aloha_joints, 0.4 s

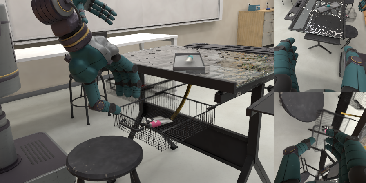R joints 51 49 -41 105 -90 -55 13, 315 -760 151, 53 6 -85, 82 23 53, 45, tips 0 -38 232, 37 35 235, 0 35 235, -37 35 235. L joints 13 43 -2 100 49 44 -41, 738 90 383, 19 -74 -65, -97 -24 -1, 202, tips 0 120 232, 37 -117 234, 0 -117 234, -37 -117 234. Torso joints 130. Camera -106 -1428 424, 56 77 -30, 79 -61 -6
[0.224, 0.746, -0.035, 1.744, 0.856, 0.774, -0.717, 1.00, 0.000, 0.120, 0.232, 0.037, -0.117, 0.234, 0.000, -0.117, 0.234, -0.037, -0.117, 0.234, 0.891, 0.854, -0.712, 1.829, -1.571, -0.968, 0.230, 0.22, 0.000, -0.038, 0.232, 0.037, 0.035, 0.235, 0.000, 0.035, 0.235, -0.037, 0.035, 0.235, 0.130]

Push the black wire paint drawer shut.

[0.224, 0.747, -0.035, 1.742, 0.856, 0.774, -0.717, 1.00, 0.000, 0.120, 0.232, 0.037, -0.117, 0.234, 0.000, -0.117, 0.234, -0.037, -0.117, 0.234, 1.068, 1.004, -0.637, 1.757, -1.441, -1.037, 0.243, 0.22, 0.000, -0.039, 0.232, 0.037, 0.035, 0.235, 0.000, 0.035, 0.234, -0.037, 0.035, 0.234, 0.130]
